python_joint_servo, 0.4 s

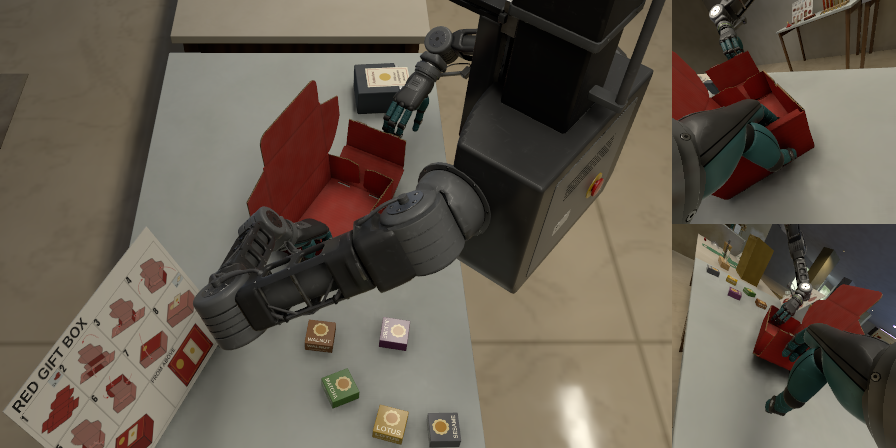R joints 25 59 -46 82 122 -69 -97, 438 -298 103, -4 30 -95, -1 95 30, 73, tips 15 3 125, 21 90 125, 4 91 125, -12 91 122. L joints 51 45 -93 93 107 -39 -57, 374 89 31, -22 -9 -97, -7 99 -8, 2, tips 22 -39 123, 25 -57 125, 5 -55 123, -12 -54 120. Torso joints 450. Base. Camera -321 872 1416, 41 -49 -77, -76 -65 1
right.servo_j([0.443, 1.032, -0.809, 1.430, 2.128, -1.210, -1.689])
right.gripper.move(0.073)
right.move_thumb(0.015, 0.003, 0.125)
right.move_index(0.021, 0.090, 0.125)
right.move_middle(0.004, 0.091, 0.125)
right.move_ring(-0.012, 0.091, 0.122)
left.servo_j([0.899, 0.777, -1.631, 1.624, 1.864, -0.688, -0.995])
left.gripper.move(0.002)
left.move_thumb(0.022, -0.039, 0.123)
left.move_index(0.025, -0.057, 0.125)
left.move_middle(0.005, -0.055, 0.123)
left.move_ring(-0.012, -0.054, 0.120)
torso.move(0.450)
base.move(0.000, 0.000, 0.000)

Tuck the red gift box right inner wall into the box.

right.servo_j([0.445, 1.044, -0.847, 1.625, 2.075, -1.084, -1.532])
right.gripper.move(0.072)
right.move_thumb(0.015, 0.004, 0.124)
right.move_index(0.020, 0.090, 0.126)
right.move_ring(-0.013, 0.091, 0.122)
left.servo_j([0.896, 0.779, -1.635, 1.628, 1.860, -0.684, -0.993])
left.gripper.move(0.000)
left.move_thumb(0.022, -0.063, 0.112)
left.move_index(0.020, -0.040, 0.117)
left.move_middle(0.004, -0.048, 0.119)
left.move_ring(-0.012, -0.053, 0.120)
torso.move(0.448)
